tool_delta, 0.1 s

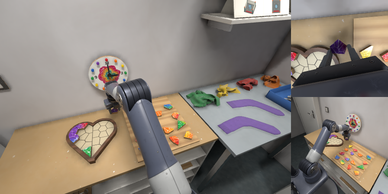R -208 631 638, -11 98 19, 85 -1 53, 51. Base. Camera 709, 0 63 78, 100 0 0

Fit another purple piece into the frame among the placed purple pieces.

R494442498505500484491 B500500500
